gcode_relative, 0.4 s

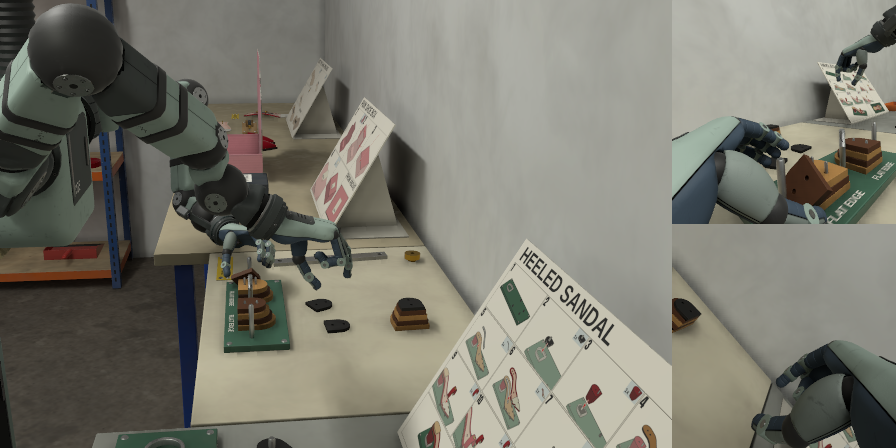R 509 -232 161, 33 -1 -95, 95 0 33, 20, tips 12 17 104, 13 62 105, 5 36 62, -9 34 56. L 386 98 57, -2 -85 -53, -86 28 -42, 63, tips 12 -2 104, 17 -77 105, 3 -79 105, -10 -78 102. Base. Camera 392 -1196 553, 12 94 -31, 99 -13 1

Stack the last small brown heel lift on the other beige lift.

T1 G91 G1 X0.0 Y0.0 Z0.0 A0.0 B0.0 C0.0 S19.8
T2 G91 G1 X-0.6 Y-15.6 Z-9.0 A0.0 B-0.3 C0.2 S54.3
T2 M100 (thumb) 0.0 -3.7 0.2
T2 M100 (index) 0.0 2.6 0.0
T2 M100 (middle) 0.0 3.1 0.0
T2 M100 (ring) 0.0 2.2 0.3
